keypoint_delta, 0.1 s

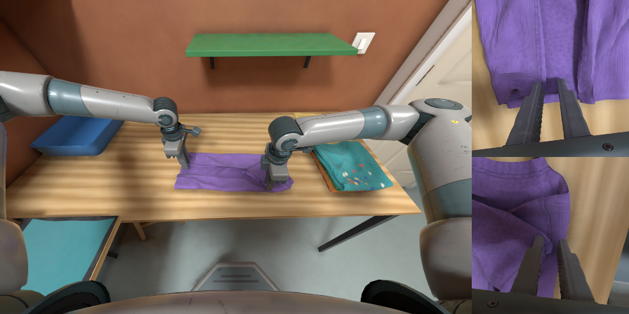R 123 520 313, 0 100 4, 0 4 -100, 20. L -211 525 416, 0 100 4, 0 4 -100, 20. Base. Head 0 49. Camera 551, 0 75 66, 100 0 0

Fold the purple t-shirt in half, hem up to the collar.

R498497490501501492501498492 L498498487500499491500502491 E499500
